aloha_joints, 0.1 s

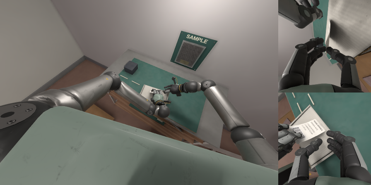R joints 35 33 -44 85 -61 -18 150, 578 -82 151, 23 56 -79, 76 -61 -22, 12, tips 0 -16 145, 23 14 147, 0 14 146, -23 15 147. L joints 59 6 -122 92 36 -104 81, 519 2 164, 79 31 -52, -57 8 -82, 0, tips 0 13 140, 23 -11 147, 0 -2 144, -23 -11 147. Torso joints 916. Base. Head 16 60. Camera 120 17 826, 48 14 -86, 28 -96 0
[1.027, 0.100, -2.126, 1.602, 0.626, -1.817, 1.416, 0.00, 0.000, 0.013, 0.140, 0.023, -0.011, 0.147, 0.000, -0.002, 0.144, -0.023, -0.011, 0.147, 0.613, 0.573, -0.769, 1.481, -1.066, -0.316, 2.616, 0.10, 0.000, -0.016, 0.145, 0.023, 0.014, 0.147, 0.000, 0.014, 0.146, -0.023, 0.015, 0.147, 0.916, 0.000, 0.000, 0.000, 0.282, 1.041]

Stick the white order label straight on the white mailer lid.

[0.994, 0.099, -2.121, 1.579, 0.624, -1.802, 1.410, 0.00, 0.000, 0.011, 0.139, 0.023, -0.011, 0.147, 0.000, 0.000, 0.143, -0.023, -0.011, 0.147, 0.614, 0.572, -0.769, 1.479, -1.066, -0.315, 2.615, 0.10, 0.000, -0.015, 0.145, 0.023, 0.014, 0.147, 0.000, 0.014, 0.146, -0.023, 0.015, 0.147, 0.916, 0.000, 0.000, 0.000, 0.281, 1.040]
